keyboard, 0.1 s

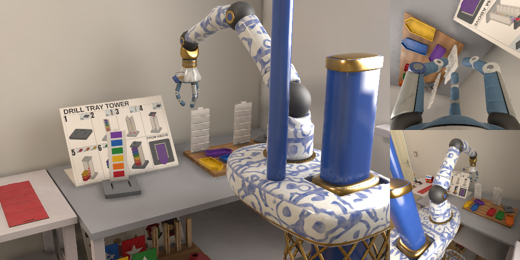R -29 440 1802, -2 100 5, -42 -5 91, 31, tips 0 -24 146, 21 12 147, -21 12 147. Base. Camera 688, 0 29 96, 100 2 0

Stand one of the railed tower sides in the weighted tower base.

> d11 r1 w12
